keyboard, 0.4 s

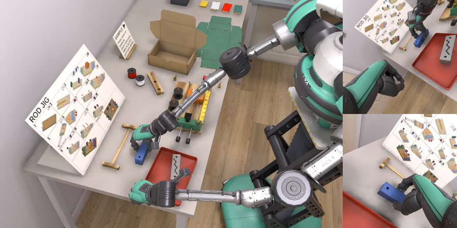R -105 1126 813, 1 100 1, -96 1 27, 26, tips 15 25 124, 23 66 125, 6 66 125, -10 40 64, -21 39 58. L -71 1044 540, 0 100 0, 74 -1 -67, 0, tips 14 -39 123, 18 -50 125, 7 -44 68, -10 -42 60, -22 -40 55. Base. Camera 1157, 1 75 67, 100 -1 0

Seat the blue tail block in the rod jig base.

R> r12 x15 thumb 0 2 0 index 1 -2 0 middle 0 -3 0 ring 0 0 -4 little 1 1 -3
